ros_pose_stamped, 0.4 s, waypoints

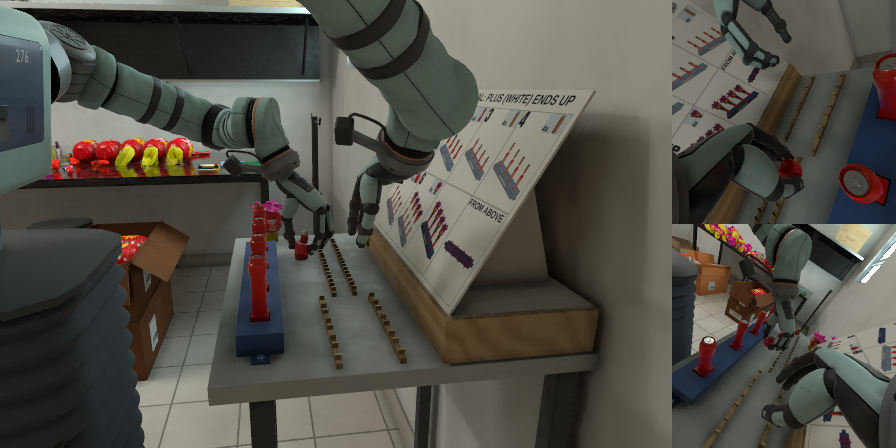R 520 -71 932, -24 1 -97, 4 100 0, 30, tips 13 18 105, 18 60 105, 4 61 105. L 460 79 869, -11 9 -99, -91 38 14, 19, tips 13 -23 105, 18 -54 106, 3 -55 105. Base. Camera 405 -629 1107, 14 95 -28, 99 -15 0
right_pose: {position: {x: 0.5201, y: -0.0705, z: 0.9319}, orientation: {x: -0.022, y: -0.993, z: -0.001, w: 0.119}}
right_gripper: {position: 0.0305}
right_thumb: {thumb_x: 0.0130, thumb_y: 0.0176, thumb_z: 0.1045}
right_index: {index_x: 0.0181, index_y: 0.0605, index_z: 0.1053}
right_middle: {middle_x: 0.0039, middle_y: 0.0608, middle_z: 0.1054}
left_pose: {position: {x: 0.4598, y: 0.0790, z: 0.8694}, orientation: {x: 0.553, y: -0.830, z: -0.070, w: 0.021}}
left_gripper: {position: 0.0190}
left_thumb: {thumb_x: 0.0129, thumb_y: -0.0228, thumb_z: 0.1045}
left_index: {index_x: 0.0182, index_y: -0.0542, index_z: 0.1058}
left_middle: {middle_x: 0.0031, middle_y: -0.0545, middle_z: 0.1051}
base: {forward: 0.0000, left: 0.0000, turn_left: 0.000}

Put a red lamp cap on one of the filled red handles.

right_pose: {position: {x: 0.5197, y: -0.0704, z: 0.9326}, orientation: {x: -0.022, y: -0.993, z: -0.002, w: 0.119}}
right_gripper: {position: 0.0311}
right_thumb: {thumb_x: 0.0131, thumb_y: 0.0170, thumb_z: 0.1046}
right_index: {index_x: 0.0181, index_y: 0.0600, index_z: 0.1054}
right_middle: {middle_x: 0.0039, middle_y: 0.0604, middle_z: 0.1054}
left_pose: {position: {x: 0.4165, y: -0.0022, z: 0.9184}, orientation: {x: 0.659, y: -0.749, z: -0.059, w: 0.023}}
left_gripper: {position: 0.0039}
left_thumb: {thumb_x: 0.0138, thumb_y: -0.0339, thumb_z: 0.1015}
left_index: {index_x: 0.0177, index_y: -0.0468, index_z: 0.1038}
left_middle: {middle_x: 0.0034, middle_y: -0.0523, middle_z: 0.1043}
base: {forward: -0.0002, left: -0.0004, turn_left: 0.000}
